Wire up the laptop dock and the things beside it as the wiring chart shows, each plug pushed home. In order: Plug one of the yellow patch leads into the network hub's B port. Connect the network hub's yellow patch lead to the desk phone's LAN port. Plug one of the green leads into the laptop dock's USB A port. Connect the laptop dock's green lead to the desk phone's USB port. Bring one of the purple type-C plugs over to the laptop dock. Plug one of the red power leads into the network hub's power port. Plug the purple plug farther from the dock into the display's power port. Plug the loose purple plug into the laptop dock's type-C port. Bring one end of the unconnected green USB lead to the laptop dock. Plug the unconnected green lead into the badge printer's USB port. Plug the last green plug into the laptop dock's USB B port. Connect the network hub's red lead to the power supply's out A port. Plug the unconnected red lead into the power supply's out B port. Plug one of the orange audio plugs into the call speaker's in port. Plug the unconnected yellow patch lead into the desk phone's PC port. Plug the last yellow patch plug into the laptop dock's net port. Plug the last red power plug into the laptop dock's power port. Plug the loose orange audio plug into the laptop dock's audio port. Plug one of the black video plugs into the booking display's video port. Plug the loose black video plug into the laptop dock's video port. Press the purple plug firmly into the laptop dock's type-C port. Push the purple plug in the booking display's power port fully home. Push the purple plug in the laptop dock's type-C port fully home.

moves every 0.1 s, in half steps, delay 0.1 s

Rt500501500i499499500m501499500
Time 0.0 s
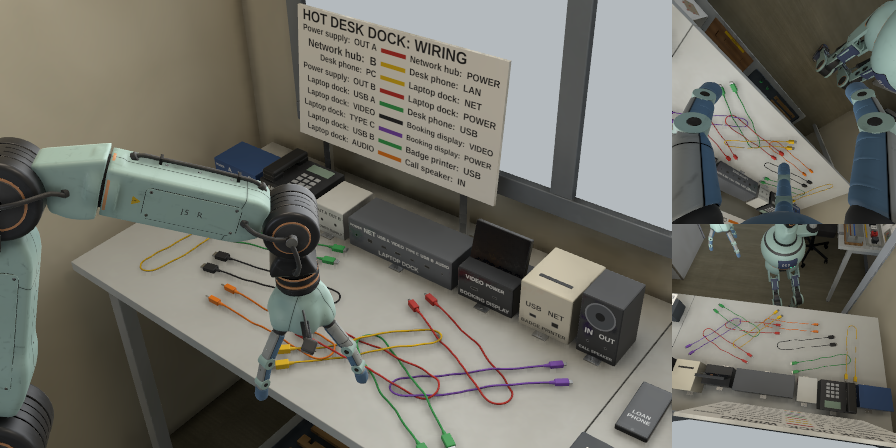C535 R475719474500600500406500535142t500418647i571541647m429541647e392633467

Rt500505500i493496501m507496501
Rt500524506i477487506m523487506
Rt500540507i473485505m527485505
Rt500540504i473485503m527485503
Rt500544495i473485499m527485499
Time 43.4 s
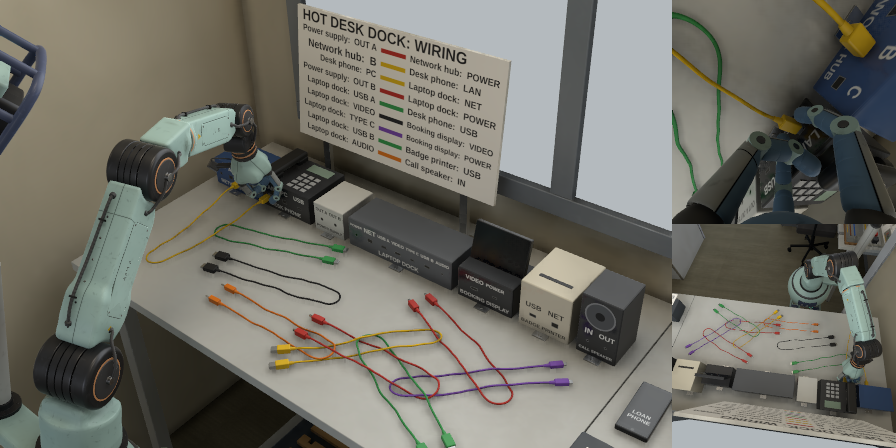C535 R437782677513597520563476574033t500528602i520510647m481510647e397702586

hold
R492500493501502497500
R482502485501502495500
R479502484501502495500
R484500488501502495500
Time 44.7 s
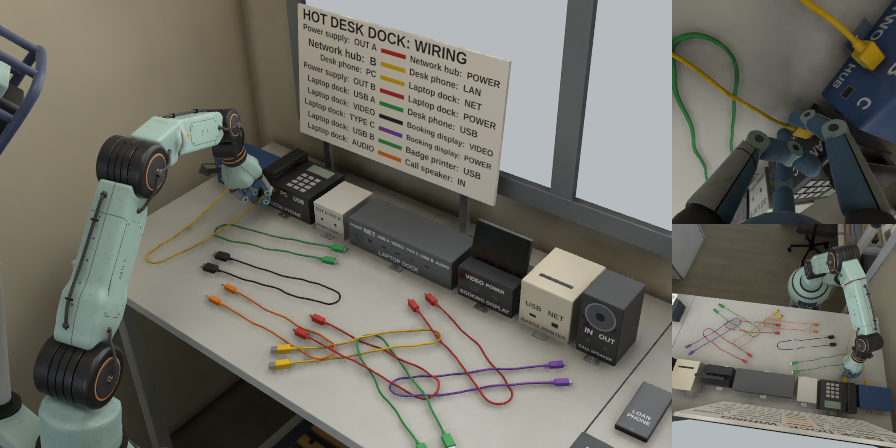C535 R433783674518596521563473572020t500528602i511506647m489507647e394698583

Rm502499500
hold
hold
hold
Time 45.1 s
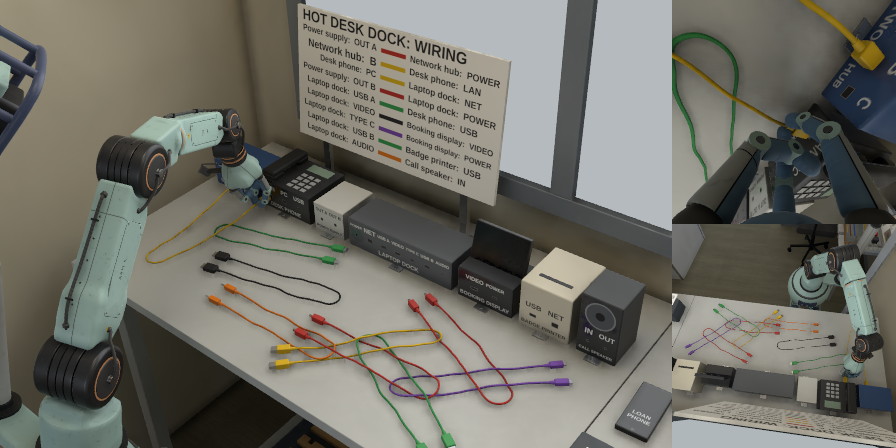C535 R433783674518596521563473572017t500529602i509505648m491506647e394698583

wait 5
R501498502
R504498502
R505498504
R506498506
R507500505m502501499
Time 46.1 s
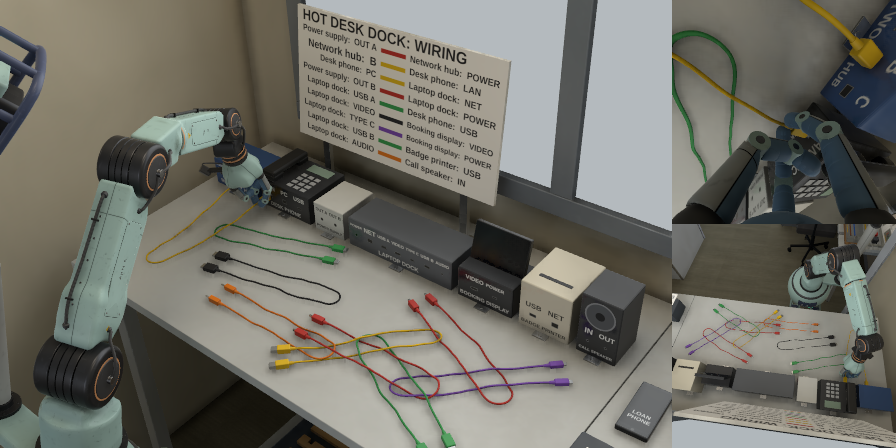C535 R434782674518596521563473572016t500528602i509504647m491504647e394698583

R510500506i498501499m503504499
R511498507i496503499m503507500
R511500510i495507499m503511500
R512502512i494511500m504515501
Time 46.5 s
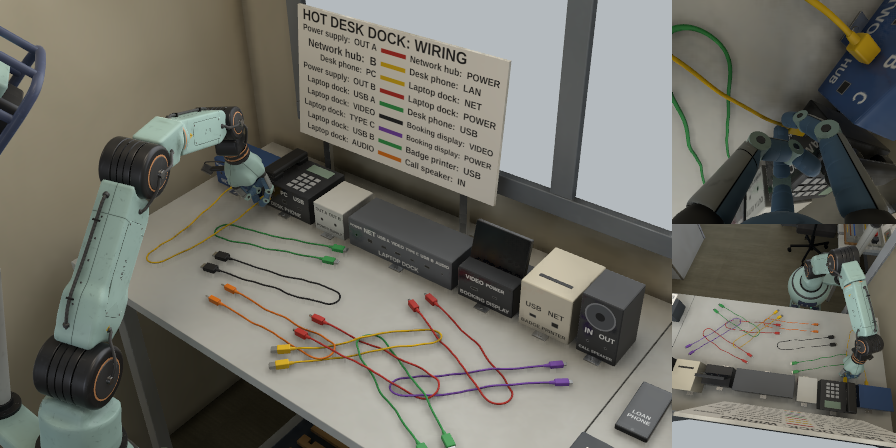C535 R435782675518596520564473572014t500529602i508500646m491500645e395699584

R513502514i493514500m505520502
R515500514501500497500i493518501m504521503
R514498513
hold
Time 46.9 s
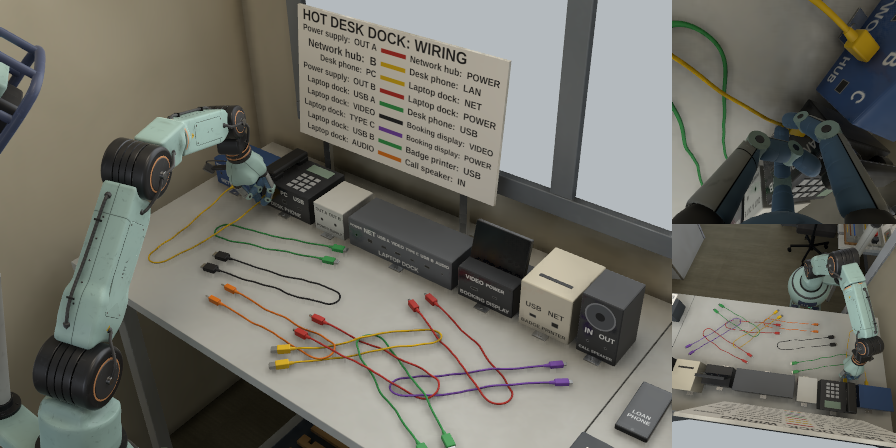C535 R436782676518596520564474573014t500529602i508502646m491502646e395700585

Ri499504500m501506501
R514500513i498507500m501509501
Ri497510500m502513501
R508500507i495517502m502521503
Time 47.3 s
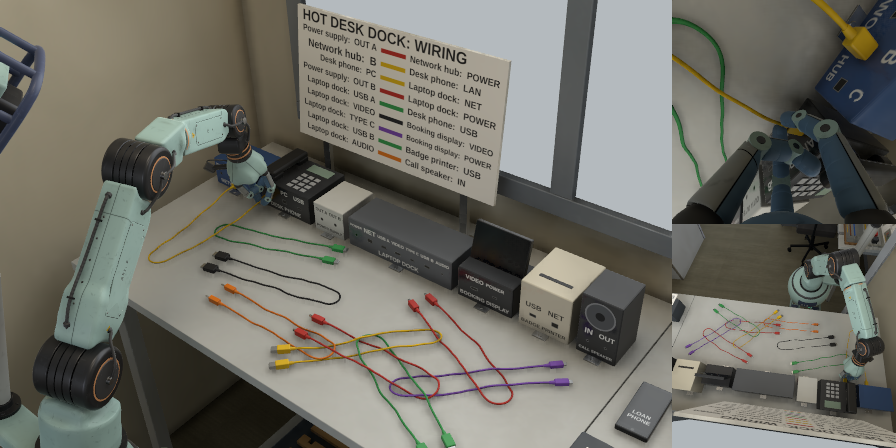C535 R436782677518596520563473573014t500528602i508498645m491498645e396701586

R502500499i495521502m500524503
R496500493i496521502m498525504
R495500491
R497500495
